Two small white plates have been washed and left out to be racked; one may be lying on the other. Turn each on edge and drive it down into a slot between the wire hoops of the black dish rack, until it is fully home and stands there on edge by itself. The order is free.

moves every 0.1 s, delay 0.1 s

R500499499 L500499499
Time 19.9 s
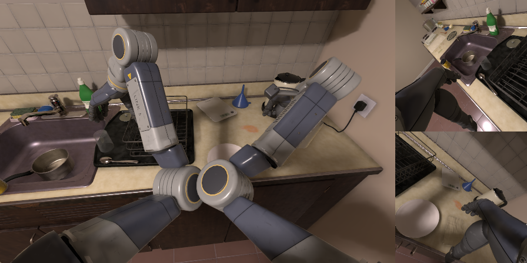C542 R561590362500600500495500600096t515488623i521606624m504606625r487607622l472604602e514579299 L444578357501600502597500474096t515512623i521394624m504394625r487393622l472396602e490586304

hold
Li501500500r500511501l500502501
Li502500500m501500500r500542494l502524507
Lm502500500r502563467l506554496
L500500498r503549448l507560467
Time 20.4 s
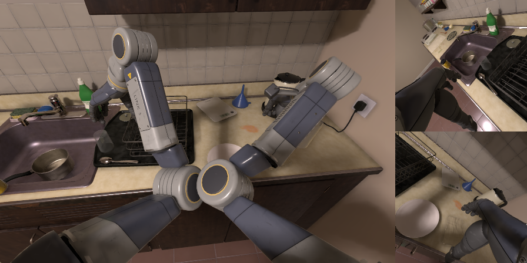C542 R561590362500600500495500600096t515488623i521606624m504606625r487607622l472604602e514579300 L444578357501600502597500474096t515512623i523395624m505394625r487426619l473413608e490586304

R500500498 Li501500500l504536455
Ll501509467
Ll500499488
Lt500499500i500501500m500501500r500499495l501499494
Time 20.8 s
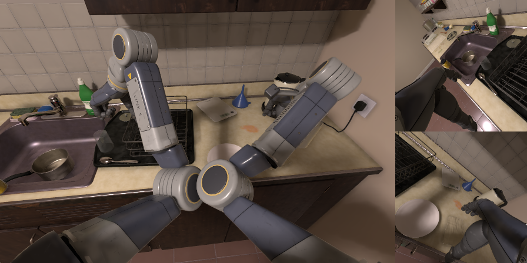C542 R561590362500600500495500600096t515488623i521606624m504606625r487607622l472604602e514580299 L444578357501600502597500474096t515512623i524395624m506394625r490461571l478462564e490586304

L501500499501503501500t500491501i500512501m500509500
L502501499501506502500t500488501i500515501m500512500
L504502498502511503500t500486501i500513500m500512500
L506503498503515504500t500488500i500511500m500512500
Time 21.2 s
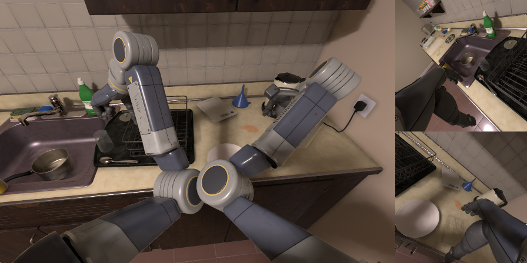C542 R561590362500600500495500600096t515488623i521606624m504606625r487607622l472604602e514580299 L444578357499600503595502468081t515502624i524408625m506404625r490460566l479461560e490588303

L507504498503517505500t500487500i500512500m500512500
L507504499503517505500t500487500i500512500m500512500
L507504499503517504500t500488500i500511500m501512500
L507505499503518504500t500491500i500505500m501510500e506511486
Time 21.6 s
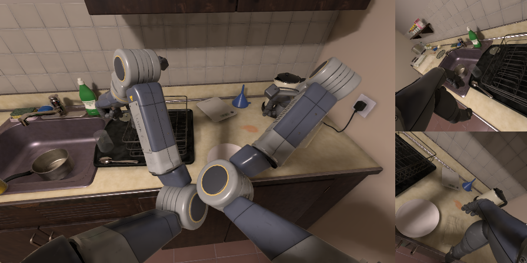C542 R561590362500600500495500600096t515488623i521606624m504606625r487607622l472604602e514580300 L447580357493599509583511445050t515486624i524423625m506419625r490460566l479461560e491595298

L508506499503518505500t500498500i500503500m500505500e508511484
L509506498504517504500t500498500m500503500e507511484
L510506498504517504500t500494499i500505499m500504499r500500499l500500499e503512485
L511507499504517504500t500498500i500501500m500501500r500499500l499500500
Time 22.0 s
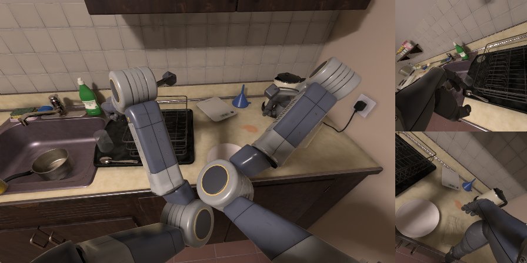C542 R561590362500600500495500600096t515488623i521606624m504606625r487607622l472604602e514580300 L451583357491598517564519426038t515480624i524428625m506427625r490460566l479461560e494600291

L512509499504518503500i500499500l500500501
L513510499504518502500r500500501l500500501
L515510500504517502500
L516511500505517501500
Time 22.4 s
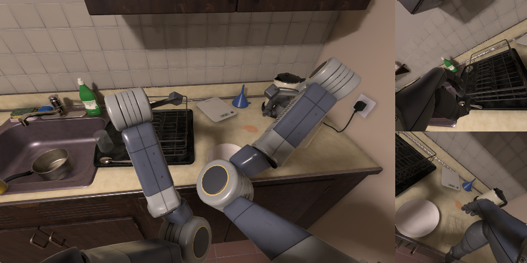C542 R561590362500600500495500600096t515488623i521606624m504606625r487607622l472604602e514580300 L457587358492596525541526413035t515478624i524428625m506428625r490460566l479461560e493607285

L517512500505518501500
L518512500505518501500
L520513500504518500500
L520514500504518499500
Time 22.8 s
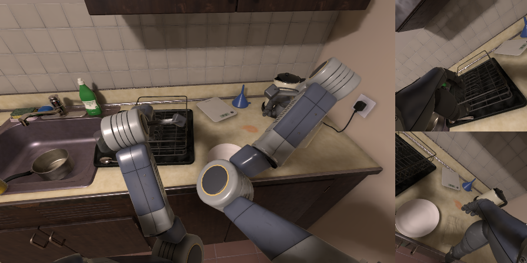C542 R561590362500600500495500600096t515488623i521606624m504606625r487607622l472604602e514580300 L465593359498594533515533407036t515478624i524428625m506428625r490460567l478461560e489615278

L521514501505517499500
L521514501505517499500
L521514500505518500500
L520515501505518500500
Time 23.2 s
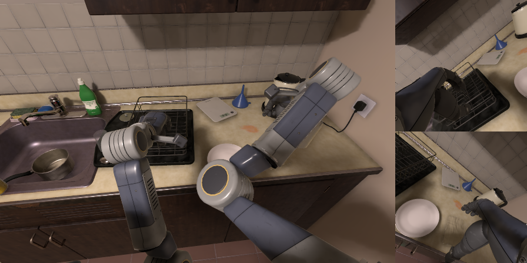C542 R561590362500600500495500600096t515488623i521606624m504606625r487607622l472604602e514580300 L475599360508592539490540409036t515478624i524428625m506428625r490460567l478461560e483622272

L521516501504518500500
L522517502503518500500
L523519503502518501500
R500499499 L524521503501518502500
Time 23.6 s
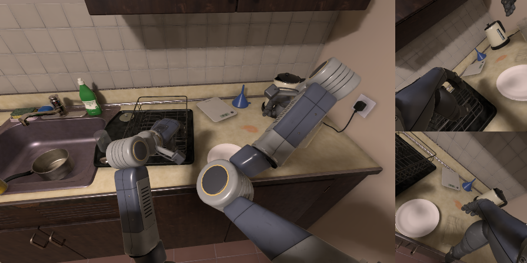C542 R561590362500600500495500600096t515488623i521606624m504606625r487607622l472604602e514580300 L485607361519590540465544417036t515478624i524428625m506428625r490460567l478461560e476627267

L525523503499518503500
L525524504498518504500
L525526505496517505500
L525528505495516506500
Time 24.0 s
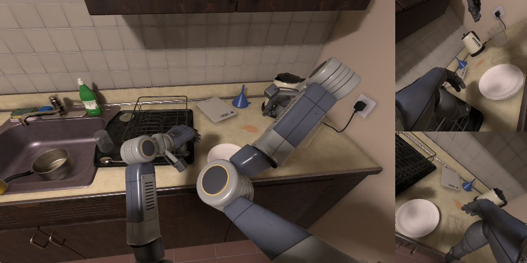C542 R561590362500600500495500600096t515488623i521606624m504606625r487607622l472604602e514580300 L496618363524592532442540429036t515478624i524428625m506428625r490460567l478461560e474627268

L525529505494516507500
L524529506493515507500
L524529506492514508500
L524529505493513508500
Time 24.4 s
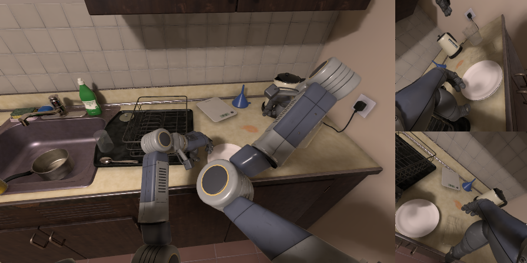C542 R561590362500600500495500600096t515488623i521606624m504606625r487607622l472604602e514580300 L507631365519597517422526442036t515478624i524428625m506428625r490460567l478461560e476624275

L520524504494511507500
L513517503496508505500
L507509501498505502500
hold
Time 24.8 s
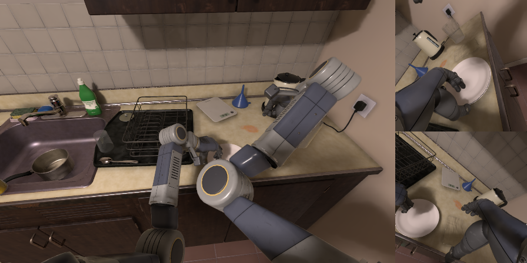C542 R561590362500600500495500600096t515488623i521606624m504606625r487607622l472604602e514580299 L514641366512599506412513454036t515478624i524428625m506428625r490460567l478461560e478620281

L500499499
Le504498500
hold
hold
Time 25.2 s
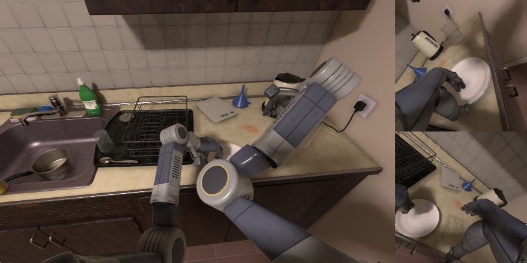C542 R561590362500600500495500600096t515488623i521606624m504606625r487607622l472604602e514580300 L515642367512599506412513454036t515478624i524428625m506428625r490460567l478461560e479619282

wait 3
L499499498
hold
hold
L500500499500500501500
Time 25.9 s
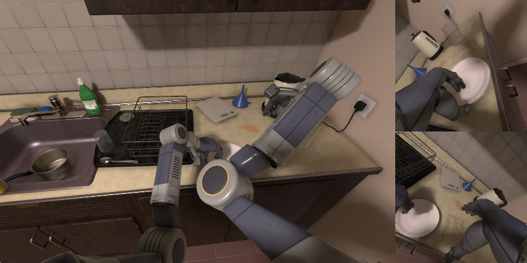C542 R561590362500600500495500600096t515488623i521606624m504606625r487607622l472604602e514579300 L515641366512599506412513454036t515478624i524428625m506428625r490460567l478461560e479619282

L502509500499500503500
L504517501498500504500
L504519501498500504500
L503516501499500503500
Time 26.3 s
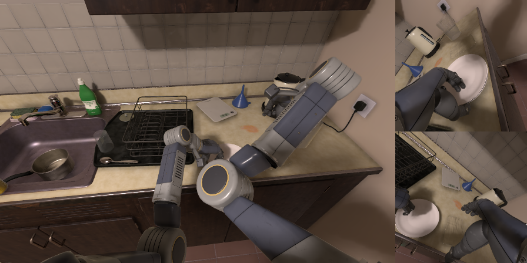C542 R561590362500600500495500600096t515488623i521606624m504606625r487607622l472604602e514579300 L516647367508600504412509454036t515478624i524428625m506428625r490460567l478461560e479619282

L501509499499500502500
hold
L500499499
hold
hold
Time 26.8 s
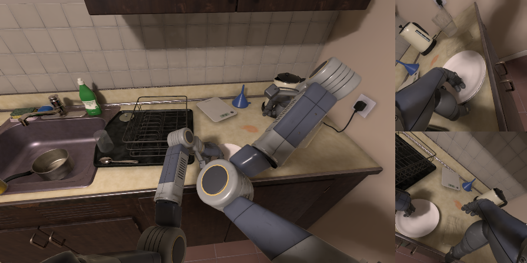C542 R561590362500600500495500600096t515488623i521606624m504606625r487607622l472604602e514579300 L516650367505600503411506454036t515478624i524428625m506428625r490460567l478461560e479618283

L500501499
L500503499
L499503499
L499503499
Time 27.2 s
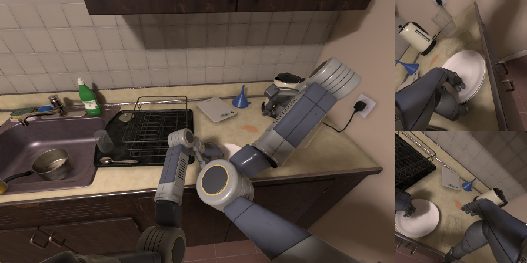C542 R561590362500600500495500600096t515488623i521606624m504606625r487607622l472604602e514579299 L516651367505600503411506454036t515478624i524428625m506428625r490460567l478461560e479619283

L500503498
L500503498
L500503499501499500500
L500504499
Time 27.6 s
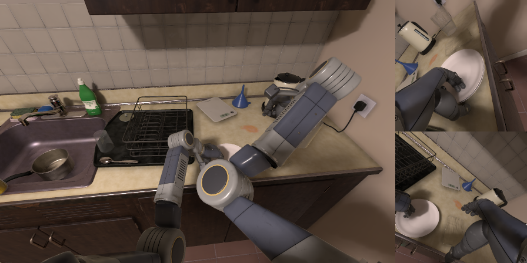C542 R561590362500600500495500600096t515488623i521606624m504606625r487607622l472604602e514579300 L516653367505600503412506454036t515478624i524428625m506428625r490460567l478461560e479619282

L500505499500500500500
L499499499
Lm500499501
hold
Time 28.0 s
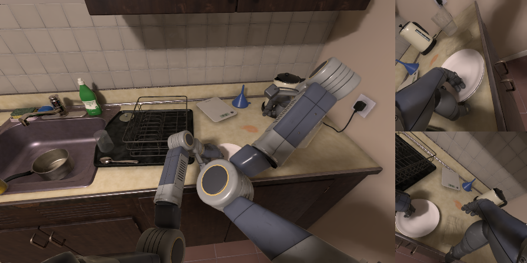C542 R561590363500600500495500600096t515488623i521606624m504606625r487607622l472604602e514580300 L516652367506600503412507453036t515478624i524428625m506428625r490460567l478461560e478619282

Lm500499500
hold
hold
Lt500495500i500504500m500505500
Lm500505500
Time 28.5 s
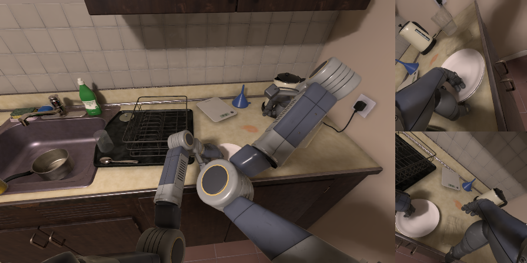C542 R561590362500600500495500600096t515488623i521606624m504606625r487607622l472604602e514580300 L516653367505600503412506453036t515478624i524428625m506427625r490460567l478461560e478619282

L500500498t500495500i500504500m500505500
L499500498t500495500i500504500m500505500
Lt500496500i500504500m500505500
Lt500496500i500504500m500505500
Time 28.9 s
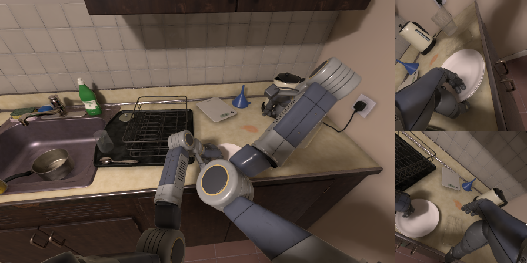C542 R561590362500600500495500600096t515488623i521606624m504606625r487607622l472604602e514579300 L516652367505600503412506453025t515472625i524433625m506433625r490460567l478461560e478619282

Lt500501500i500504500m500501500
Li500505500
Lt500494498i500501499m500503499r500500499l500500499
Lt501490498i499502499m500504499r500500497l500499498
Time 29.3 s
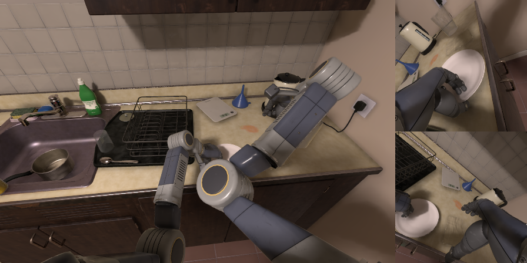C542 R561590362500600500495500600096t515488623i521606624m504606625r487607622l472604602e514580300 L516652367505600504412506453021t515472625i524436626m506435625r490460567l478461560e478619282

Lt501490498l501500497
Lt501490498i499503500m499504499r500500497l501500497
Li500504499m499505498r500500497
Lt501489497i500505499m500506498r500500497l500500498
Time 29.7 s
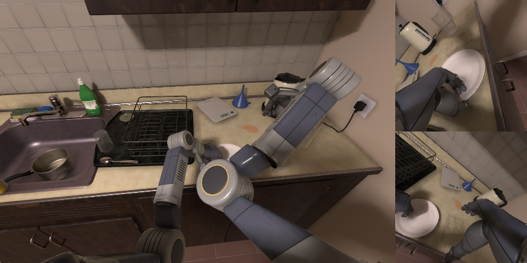C542 R561590362500600500495500600096t515488623i521606624m504606625r487607622l472604602e514580300 L516652367506600503412507453019t515469624i523436625m506436625r490460563l479461557e478619282

L499501499t501488496i500505498l500499498
Lt501486496i499506498m500507497r500499498l500499498
L498500498
Lt501485495i499507498m499509497r500499498l500499498
Lt501484495r499499498
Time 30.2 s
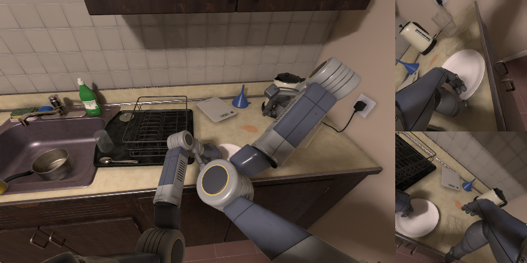C542 R561590362500600500495500600096t515488623i521606624m504606625r487607622l472604602e514579300 L516652367506600504412507453017t515468624i523437625m507437624r491459560l479460554e478620282

hold
L498500498t502483495r500499498l500499498
L497496498500500499500
L497493498502500496500
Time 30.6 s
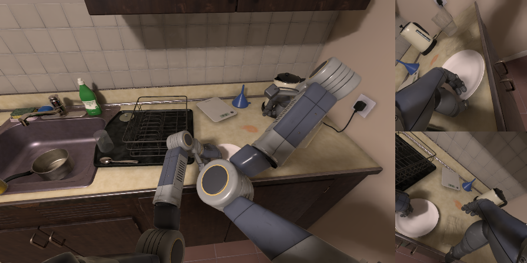C542 R561590362500600500495500600096t515488623i521606624m504606625r487607622l472604602e514580300 L516652367506600504412507453016t515468624i523438625m506437625r490458558l478459552e478620282

L498493498504500492500
L498495498506500489500i499507498m499510496r499499499
L498495498507500488500
L498495497507500488500t501490497i499508498m499510496
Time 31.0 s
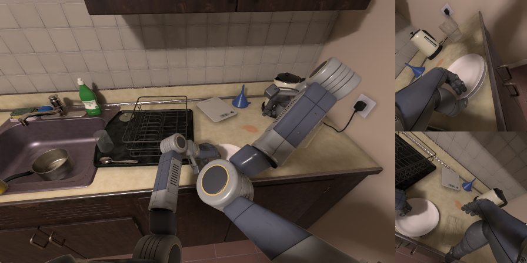C542 R561590362500600500495500600096t515488623i521606624m504606625r487607622l472604602e514579299 L515650366518598509413520454011t516463623i523438625m506437625r490458556l478458551e476622278

L498496497507500487500
L498496498507500487500t500491497m500508497
L498496499506500487500t500490497i499506498
L498496498506500487500m500507497
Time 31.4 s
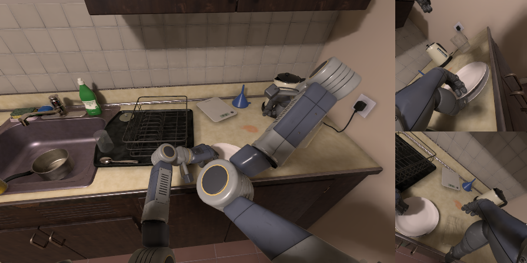C542 R561590362500600500495500600096t515488623i521606624m504606625r487607622l472604602e514579300 L515648366536591520419541458005t516461623i523442624m506441624r490457556l478458551e473626273

L498497498507500487500m500508497
L498497498507500488500m500508496
L498497498505500490500t500491497i500505499
L499498498503500493500t500490497m499505498
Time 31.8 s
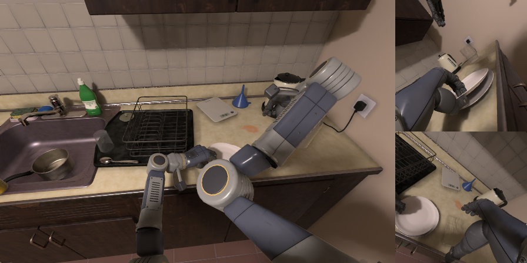C542 R561590362500600500495500600096t515488623i521606624m504606625r487607622l472604602e514579300 L515646366553580528429560463001t515460623i523443624m506444624r490457556l478458551e470628269

hold
Lt500489496i499505498m500505498
Lm500506497
hold
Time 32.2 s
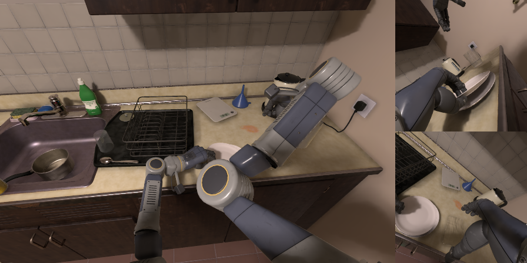C542 R561590362500600500495500600096t515488623i521606624m504606625r487607622l472604602e514579300 L515646366558576530433565464000t515459623i523444624m506444624r490457556l478458551e470628268

L500499499501500500500
L500498499t500488495i499506498m499506497
L501490499t502479490i498510496m499511494
L503478500499500501500t503474487i498513495m499513493
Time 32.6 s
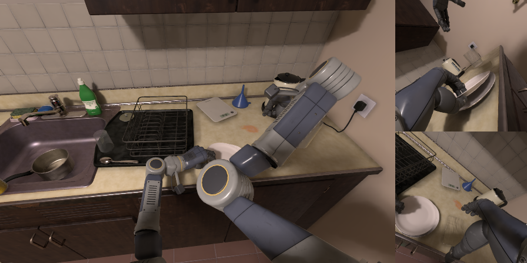C542 R561590362500600500495500600096t515488623i521606624m504606625r487607622l472604602e514579300 L515646366558575531433566465000t515459623i523444624m506445624r490457556l478458551e470629268

L504466501499500502500
L505456502499500503500m500513493e512492512
L503451502498498503500e514490515
L501449503497496503500t502476488i497514493e513488516
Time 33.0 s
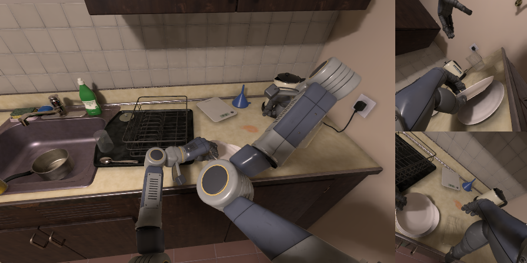C542 R561590362500600500495500600096t515488623i521606624m504606625r487607622l472604602e514579300 L516632367556577529431563464000t515457622i523444625m506445624r490457556l478458551e473627271

L498447503496493503500e513486518
L493445505495490503500t502478489m497515491e515483521
L491445506493488503500
L490446506492487503500t503479490m500517490
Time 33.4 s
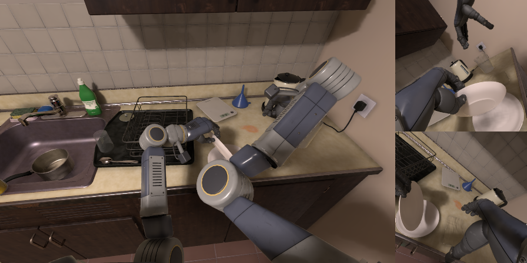C542 R561590362500600500495500600096t515488623i521606624m504606625r487607622l472604602e514580299 L515610369549582530432557453000t515456622i523443625m505443625r490457556l478458551e479621279

L486449508492487503500
L482452511492486504500
L477460514491485504500e509466530
L472468516491485504500t502478490i498517493
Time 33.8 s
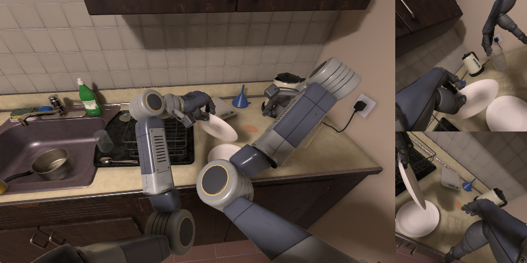C542 R561590362500600500495500600096t515488623i521606624m504606625r487607622l472604602e514580299 L508588374537589528441546433000t514457622i523443625m501446624r490457556l478458551e484609291

L468476517491485505500
L465483519491485506500
L462489521491486506500
L460494523491486505500
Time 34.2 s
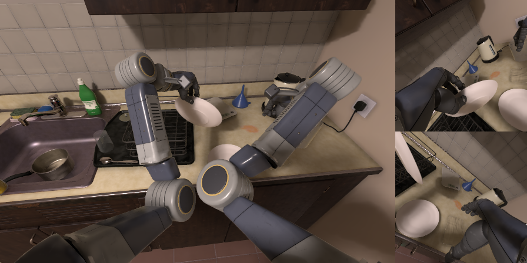C542 R561590362500600500495500600096t515488623i521606624m504606625r487607622l472604602e514580299 L494577382524595521456530415000t514458622i524444625m501446624r490457556l478458551e484595303

L458497524491486505500t502476488m504515490
L458499523491486506500
L458499523491485506500
L458499523491485505500t501476489i496515492m501514491
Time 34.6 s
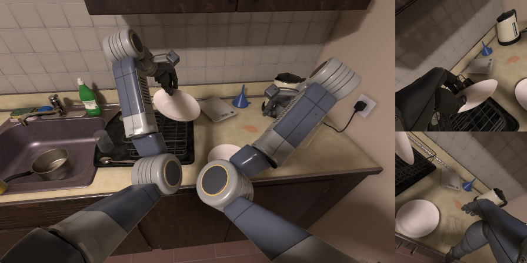C542 R561590362500600500495500600096t515488623i521606624m504606625r487607622l472604602e514580299 L476577393513599510474513404000t515458622i524445625m504446624r490457556l478458551e475585313

L459498523491486505500
L459498523491486506500t501477489m499513492
L467498518493489505500m497511494
L477499512496492503500i499514494m498512493
